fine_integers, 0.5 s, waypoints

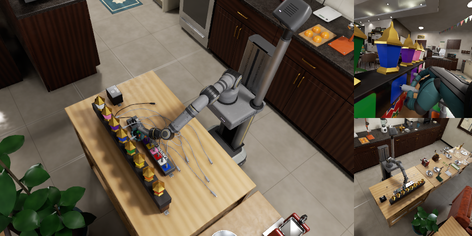R 716 -64 94, 72 -20 -67, 4 -95 32, 3, tips 15 27 90, 17 48 92, 6 38 53. Base. Camera 1067 743 1444, -38 -46 -80, -81 58 5
71616,-6393,9401,26226,2393,11045,280,1498,2738,9036,1688,4778,9173,552,3776,5293,0,0,0

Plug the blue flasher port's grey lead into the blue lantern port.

71949,-6344,9378,25779,850,11185,0,1755,4400,8182,1890,3219,8018,550,3779,5284,7,0,0
